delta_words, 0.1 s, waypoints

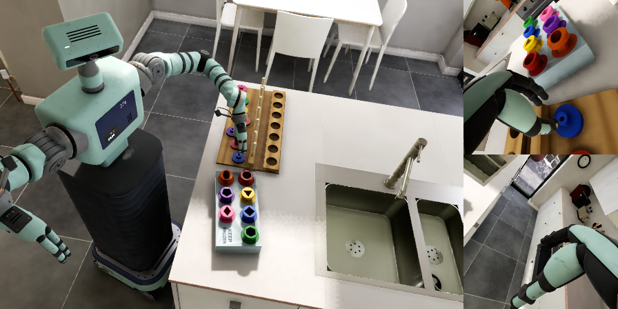R -317 657 290, 0 100 0, 89 0 -46, 81, tips 13 -10 103, 18 89 104, 3 90 105. L 110 1073 918, 1 100 0, -35 1 94, 31, tips 13 -18 104, 20 -61 105, 5 -61 105. Base. Camera 1160, 6 77 63, 100 -8 0

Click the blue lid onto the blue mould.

R near 1 tipaway 0 L right 3 down 5 near 1 cw 3 open 1t500500500i500500500m500499501 B501500499
